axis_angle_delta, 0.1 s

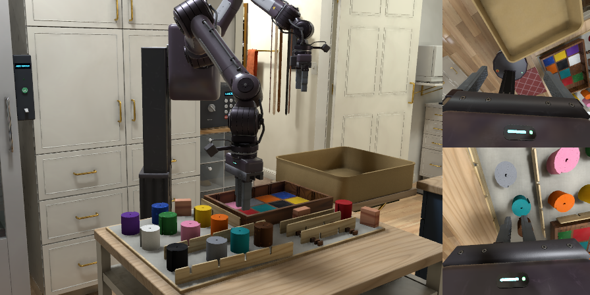R 187 -718 138, 0 0 -100, -43 90 0, 18. L 441 -56 373, 0 0 -100, 0 -100 0, 110. Base. Camera 108 -1868 523, 2 98 -21, 100 -2 1

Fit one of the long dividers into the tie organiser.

right position: -1.6 -3.5 -2.2; rotation: 0.04 0.03 1.00 2.0
left position: 0.0 0.0 0.0
base: 0.0 0.0 0.0
